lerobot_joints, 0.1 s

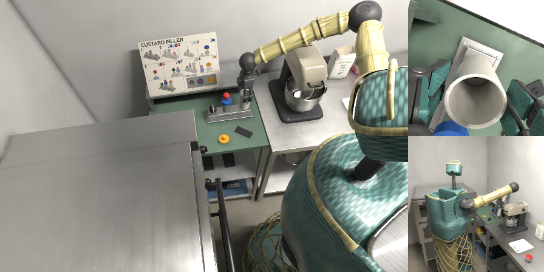R joints 119 38 46 105 108 61 165, 739 -200 153, 0 0 -100, -93 37 0, 72. Torso joints 778. Base. Camera 18 475 1213, 49 -26 -83, -57 -82 -8
{"j1.pos": 118.6, "j2.pos": 37.9, "j3.pos": 45.7, "j4.pos": 104.7, "j5.pos": 107.6, "j6.pos": 60.8, "j7.pos": 165.3, "grip.pos": 64, "t1.pos": 778.5, "forward.pos": 0.0, "left.pos": 0.0, "turn_left.pos": 0.0}

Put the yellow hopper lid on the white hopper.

{"j1.pos": 119.0, "j2.pos": 38.3, "j3.pos": 46.3, "j4.pos": 104.8, "j5.pos": 107.8, "j6.pos": 61.7, "j7.pos": 165.2, "grip.pos": 64, "t1.pos": 778.3, "forward.pos": 0.0, "left.pos": 0.0, "turn_left.pos": 0.0}
